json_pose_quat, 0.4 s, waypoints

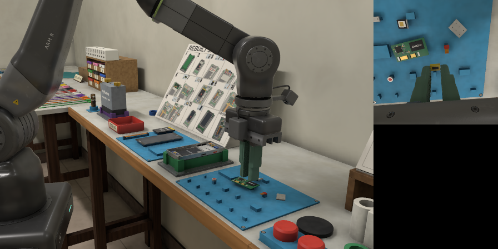R 558 -139 52, 0 0 -100, 39 -92 0, 13. Camera 340 -779 333, 14 95 -27, 99 -14 0
{"arm": {"position": [0.558, -0.139, 0.052], "rotation": [0.002, 0.980, 0.201, -0.002], "gripper": 0.013}}

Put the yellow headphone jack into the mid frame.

{"arm": {"position": [0.504, -0.057, 0.065], "rotation": [0.000, 0.990, -0.142, -0.001], "gripper": 0.010}}
